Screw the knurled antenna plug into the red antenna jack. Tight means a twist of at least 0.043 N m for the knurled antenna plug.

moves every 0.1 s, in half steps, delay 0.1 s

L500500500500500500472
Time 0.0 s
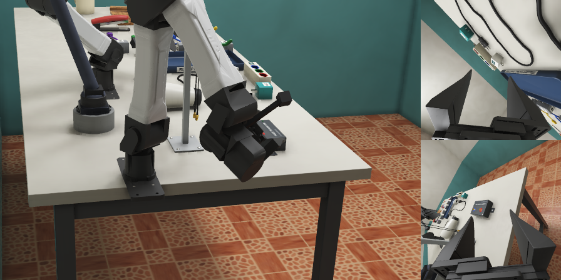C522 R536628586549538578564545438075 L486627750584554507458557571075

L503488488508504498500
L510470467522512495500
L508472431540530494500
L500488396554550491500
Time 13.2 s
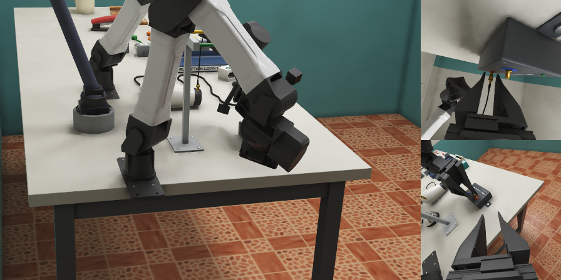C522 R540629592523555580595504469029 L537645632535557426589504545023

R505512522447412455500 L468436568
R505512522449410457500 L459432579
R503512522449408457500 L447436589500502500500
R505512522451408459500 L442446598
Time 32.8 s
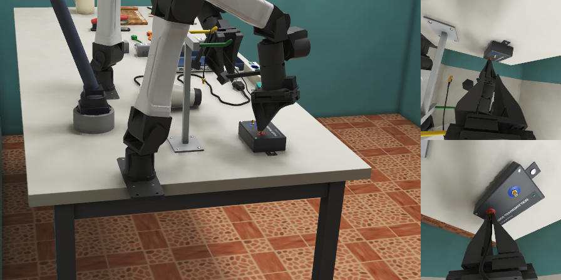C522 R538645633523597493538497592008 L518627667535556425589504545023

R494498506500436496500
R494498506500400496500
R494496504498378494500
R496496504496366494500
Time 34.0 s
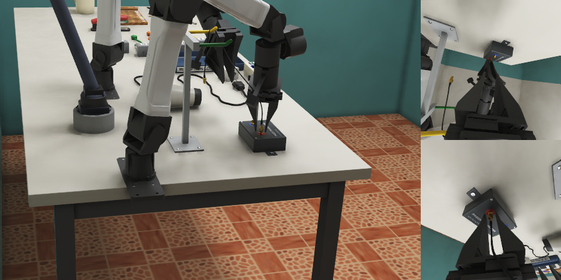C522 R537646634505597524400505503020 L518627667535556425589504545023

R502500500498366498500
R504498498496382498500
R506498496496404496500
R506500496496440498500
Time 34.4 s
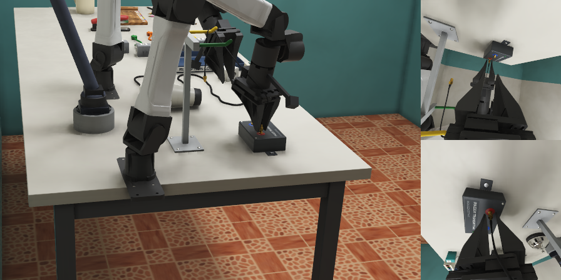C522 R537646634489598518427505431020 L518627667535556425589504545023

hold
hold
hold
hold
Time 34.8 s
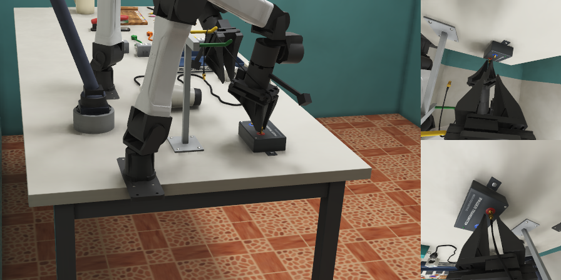C522 R537646634486598514448504415020 L518627667535556425589504545023

hold
R500498502502528500480
R494498506506560500500
R496498506506596500500
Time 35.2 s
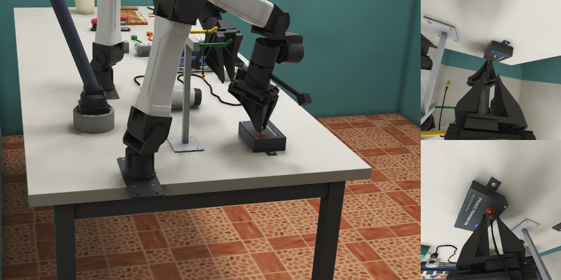C522 R537646634486598514447505415020 L518627667535556425589504545023

R498496498506620500500
R504494496506634500500
R506494494508640502500
R506494494508640502500
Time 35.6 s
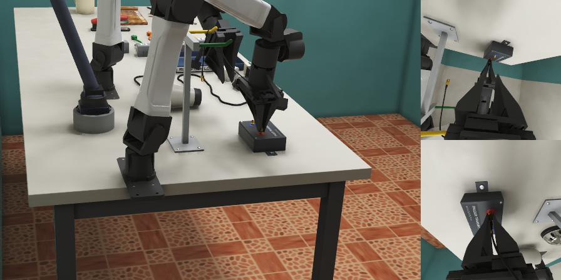C522 R537646634496597522410506457008 L518627667535556425589504545023

R504494496508642502500
R504494496508642502500
R504494494506642502500
R504496494504642502500
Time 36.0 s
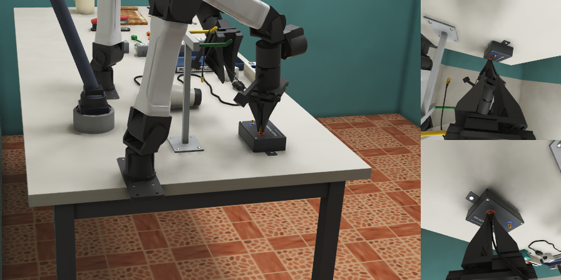C522 R538646633515597521412504547008 L518627667535556425589504545023

R506498494502642504500
R506498494502642504500
R506498494502636502500
R504496494502620500500
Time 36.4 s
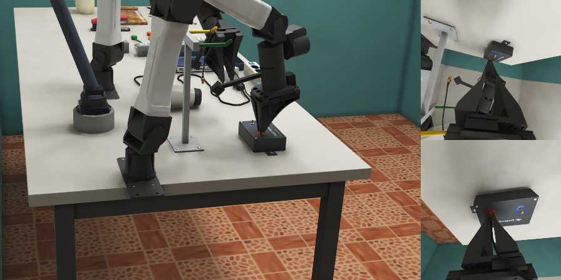C522 R538646633524597506476500597008 L518627667535556425589504545023

R504496494502596500500
R506496496500560500500
R506496496498530500500
hold
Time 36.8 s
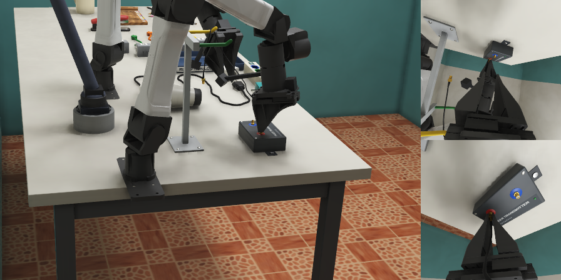C522 R538646633523597494534497594008 L518627667535556425589504545023

hold
R500494502500470498512
R494492506500436496500
R496492508500400494500
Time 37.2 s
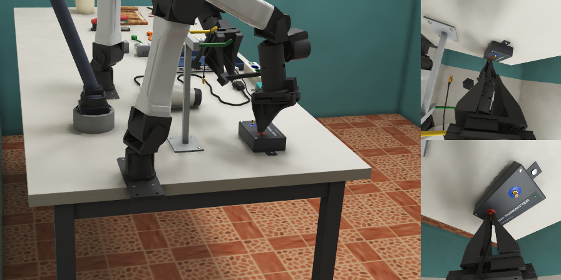C522 R538646633523597494534498594019 L518627667535556425589504545023

R494494506498378494500
R494496504496364494500
R496496504496360494500
R498492506496358494500
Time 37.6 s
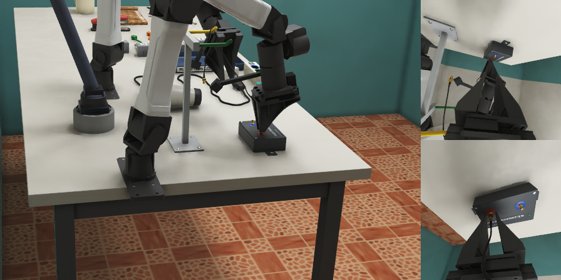C522 R537646634524597508471499596020 L518627667535556425589504545023

R498490506496360494500
R496496508496360496500
R498500508496360496500
R501502510498360496500
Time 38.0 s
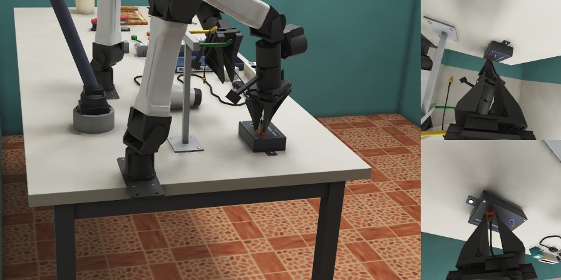C522 R537646634513597521410503543020 L518627667535556425589504545023

R502502508498360498500
R502504502496362498500
R502504498496366498500
R504502496496384498500
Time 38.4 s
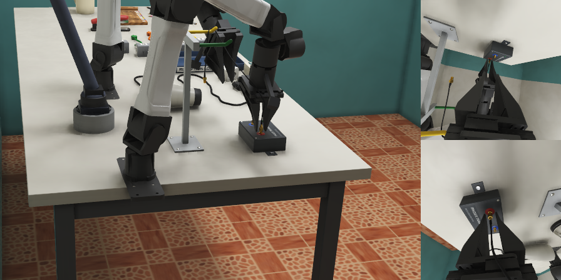C522 R537646634496597523407505462020 L518627667535556425589504545023

R506500496494406498500
R508498496496442498500
R508500496498472498500
R506500498
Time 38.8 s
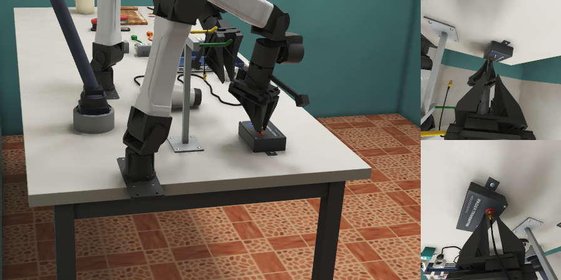C522 R537646633486598515444504417020 L518627667535556425589504545023

hold
hold
hold
R500500502502528500480
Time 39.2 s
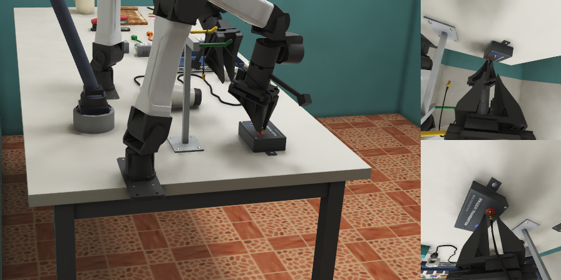C522 R537646634486598514447505415020 L518627667535556425589504545023

R494498506506558500500
R494498504506596500500
R498498500506618500500
R502498496506634502500
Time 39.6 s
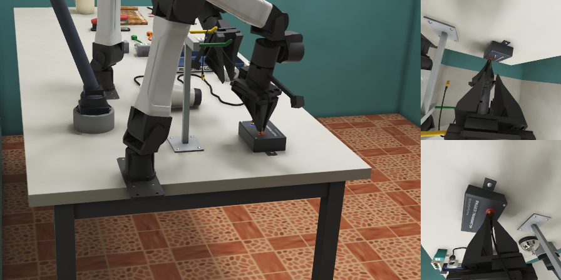C522 R537646634491598520426506433008 L518627667535556425589504545023

R504498492506640504500
R504498492506642504500
R502498494506642504500
R504498494506640502500
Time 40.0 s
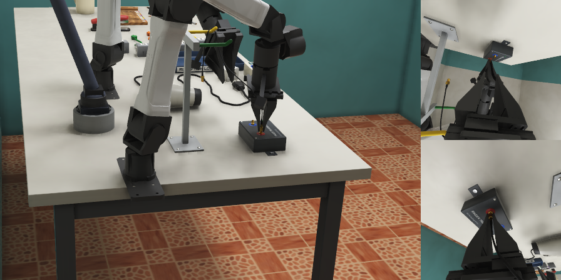C522 R538646634507597524400506508008 L518627667535556425589504545023

R504500492506640502500
R504502492504640504500
R504502492502642504500
R504502492502642504500
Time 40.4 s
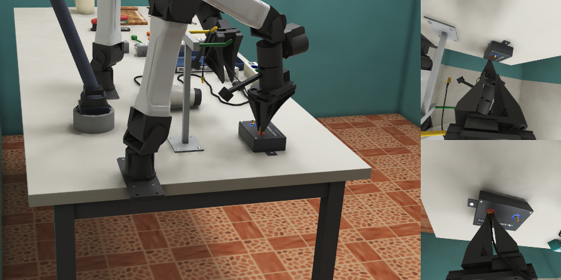C522 R538646633521596515438501579008 L518627667535556425589504545023

R504502494502638504500
R504502494502620504500
R504500494500596502500
R504500494498560502500
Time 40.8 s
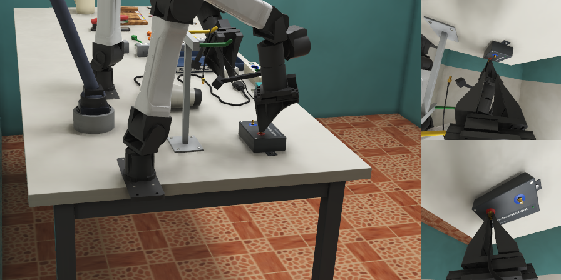C522 R538646633525597499513498599008 L518627667535556425589504545023

R504500496
hold
R504500496498504500500
hold
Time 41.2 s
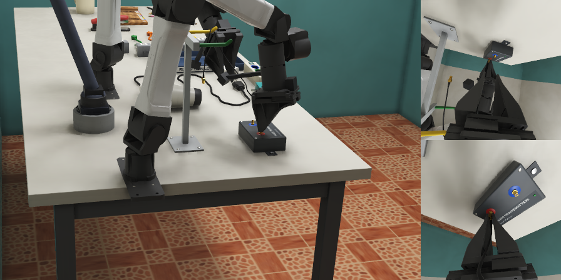C522 R538646633523597493538498593008 L518627667535556425589504545023

hold
R498498502500470498512
R492498506500436496500
R494498506500400496500
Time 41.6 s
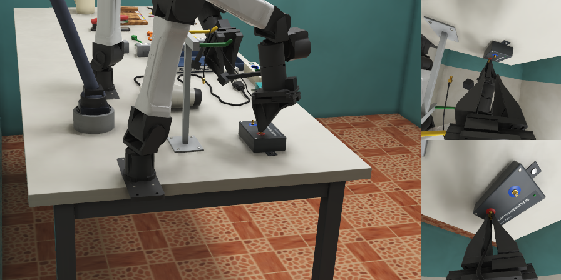C522 R538646633523597494534498594017 L518627667535556425589504545023

R494496504498378494500
R496494506496364494500
R496494506496360492500
R498494508496360494500
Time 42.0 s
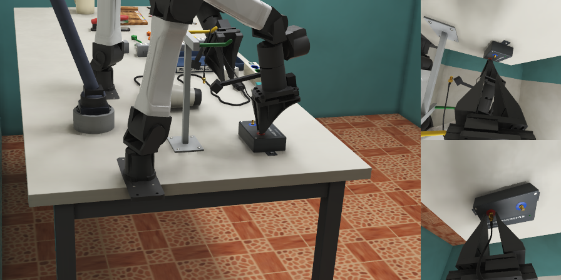C522 R537646634524597508470499596020 L518627667535556425589504545023

R498492508496360496500
R498496508496360496500
R498498508496358498500
R500500508498360498500
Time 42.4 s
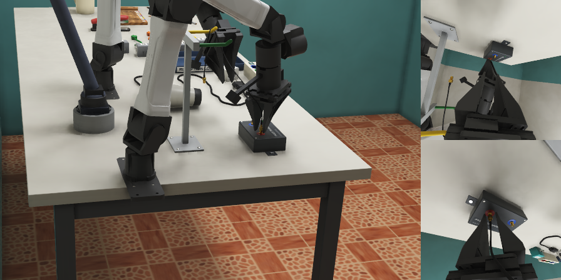C522 R537646634513597521410503543020 L518627667535556425589504545023

R502500508498360498500
R502502504496362496500
R504502500496366496500
R504502496496382498500
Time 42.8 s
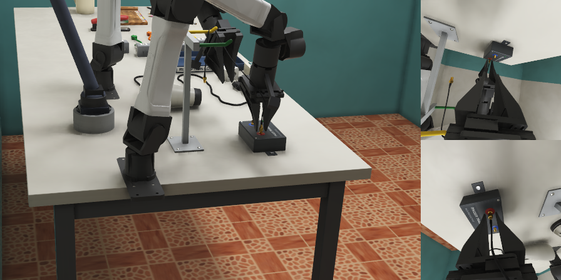C522 R537646634496597523407505463020 L518627667535556425589504545023

R504502498496406498500
R506500498496442498500
hold
R508500498
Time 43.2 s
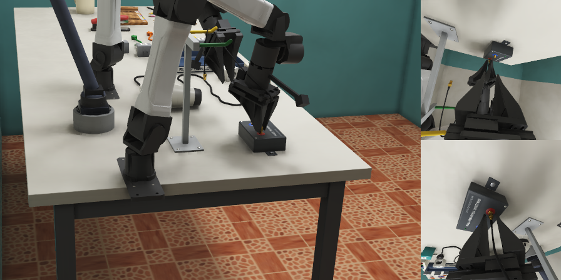C522 R537646634486598515444505417020 L518627667535556425589504545023

hold
hold
hold
R498500502502528500480
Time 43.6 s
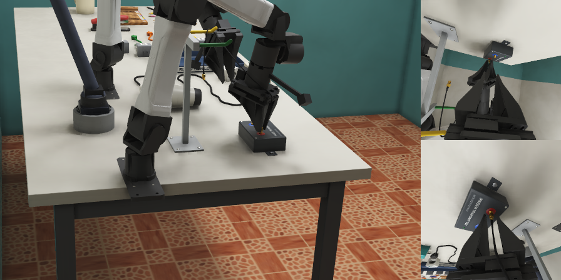C522 R537646634486598514447505415020 L518627667535556425589504545023

R494500506506558500500
R496500504506594500500
R500500500506618500500
R504500496506634502500
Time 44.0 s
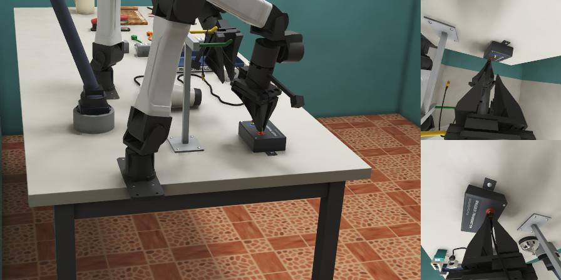C522 R537646634491598519426506433008 L518627667535556425589504545023

R506500492506642502500
R504500494506644502500
R504500494508642502500
R504500494508640504500
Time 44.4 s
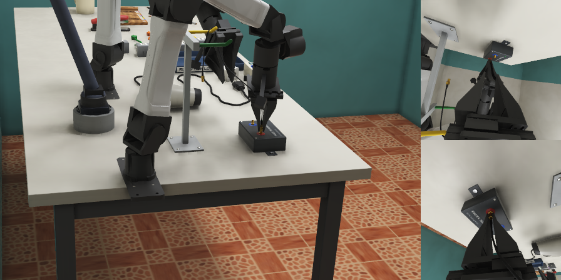C522 R538646634507597523400506508008 L518627667535556425589504545023

R504500494508640504500
R504502494504640504500
R504504492502642504500
R504504492502642504500
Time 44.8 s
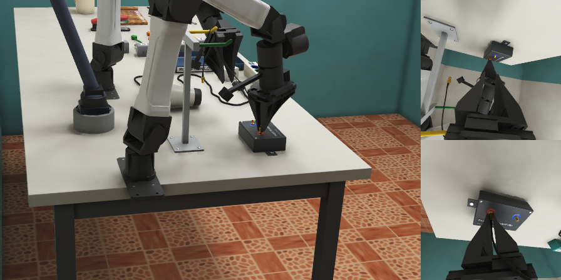C522 R538646633522596515438501579008 L518627667535556425589504545023

R504504494502636504500
R504502494500618504500
R504502494500596504500
R504502494500560502500
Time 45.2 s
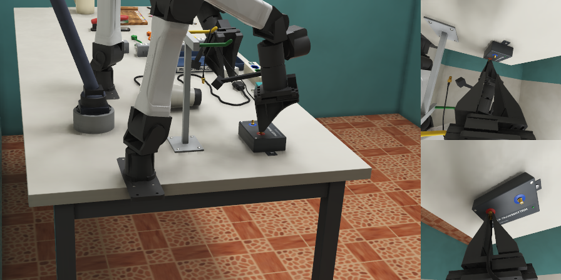C522 R538646633525597499513498599008 L518627667535556425589504545023

hold
R504502496498512500500
hold
hold
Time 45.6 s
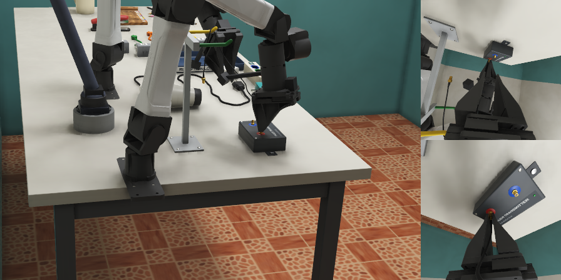C522 R538646633523597494538497593008 L518627667535556425589504545023

hold
R498500502498470498512
R494498508500436496500
R494498506498400496500
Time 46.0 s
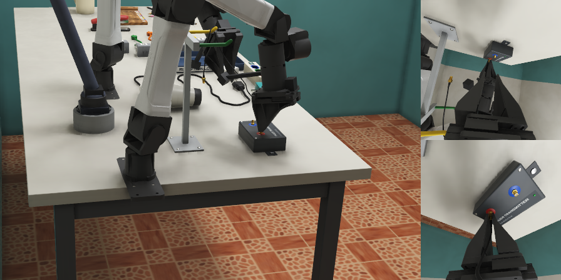C522 R538646633523597494537497593008 L518627667535556425589504545023

R492498506496378494500
R494494506496364494500
R498492506498360492500
R500490506498360492500
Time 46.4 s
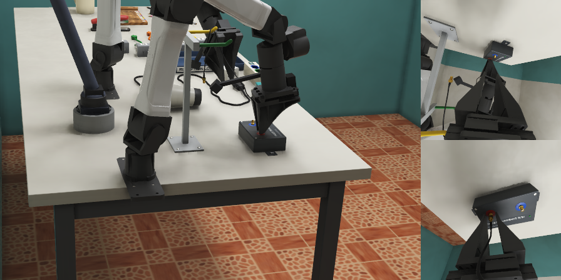C522 R537646634524597508471500596020 L518627667535556425589504545023

R500488506498360492500
R498496506496360496500
R496504502494360498500
R496504504494358498500
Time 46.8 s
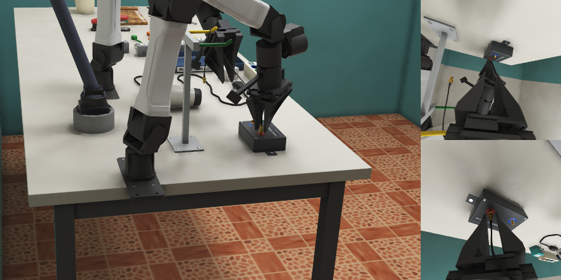C522 R537646634514597522410503543020 L518627667535556425589504545023

R500504506496358498500
R502502504496360498500
R504502498496368498500
R504500496496384496500
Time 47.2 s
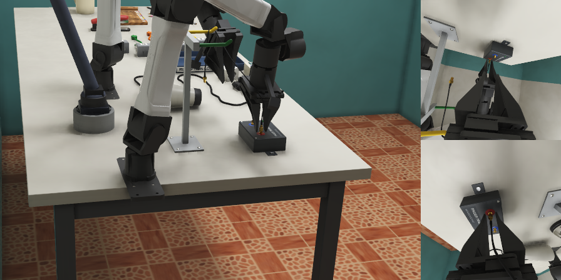C522 R537646634498597523404505472020 L518627667535556425589504545023

R506500498496406496500
R506500498496442498500
R508500498
hold
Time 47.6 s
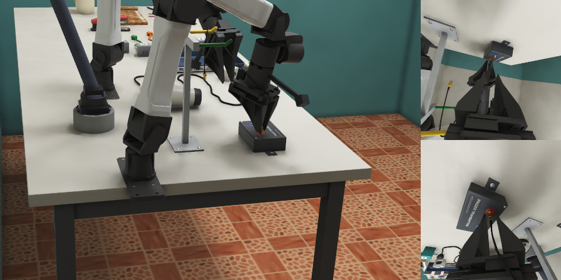C522 R537646633486598515444505417020 L518627667535556425589504545023

hold
hold
hold
hold
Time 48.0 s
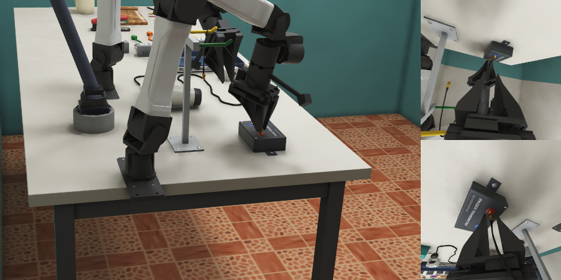C522 R537646633486598514447505415020 L518627667535556425589504545023

R506500498500504500480
R500498502502526500500
R492498506506558500500
R494498504506594500500
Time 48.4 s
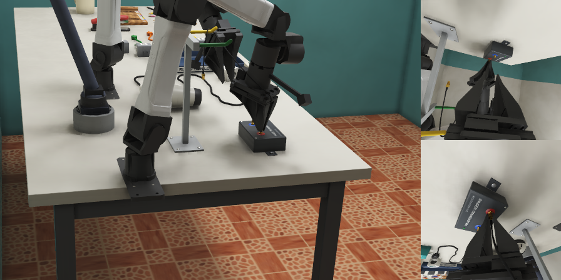C522 R537646634486598515444505417008 L518627667535556425589504545023

R498498498506618500500
R502498496506634502500
R504500492506642504500
R504500494506642504500
